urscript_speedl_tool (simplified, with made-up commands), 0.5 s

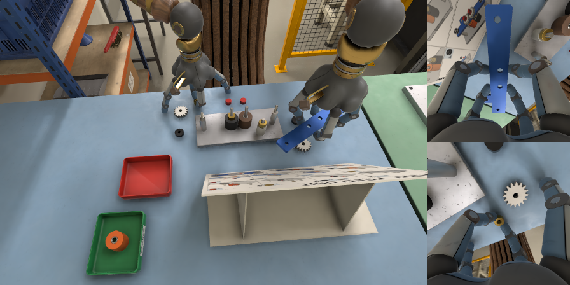R -77 612 553, 0 100 0, -35 0 94, 18, tips 0 -19 179, 116 0 176, 0 19 179, -115 0 177. L 264 521 381, 0 100 0, -99 0 16, 55, tips 0 38 179, 37 -1 178, 1 -37 179, -37 1 178. Base. Camera 630, -3 85 52, 100 3 0

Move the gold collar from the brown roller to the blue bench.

right: speedl(in_tool([0.000, -0.001, -0.013, 0.00, 0.00, 0.00]), a=5)
right: rq_move(217)
right: set_thumb([0.000, -0.024, 0.005])
right: set_index([0.005, 0.000, -0.003])
right: set_middle([0.000, 0.030, 0.008])
right: set_ring([-0.002, 0.000, -0.002])
left: speedl(in_tool([0.000, 0.000, 0.000, 0.00, 0.00, 0.00]), a=5)
left: rq_move(203)
left: set_thumb([0.000, 0.000, 0.000])
left: set_index([0.000, 0.000, 0.000])
left: set_middle([0.000, 0.000, 0.000])
left: set_ring([0.000, 0.000, 0.000])
set_base([0.000, 0.000, 0.000])
